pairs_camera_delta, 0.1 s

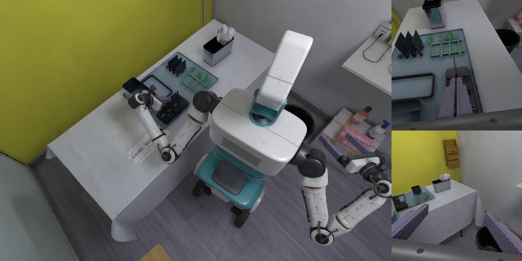R 587 29 977, -25 -65 71, 96 -6 28, 128. L -159 -179 1343, 49 -15 86, 74 59 -32, 2. Base. Camera 1990, -1 -47 -88

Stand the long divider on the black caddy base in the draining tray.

L: position x=+0 y=+1 z=+1 grip=+1 | base forward=+0 left=+0 turn_left=+0.0
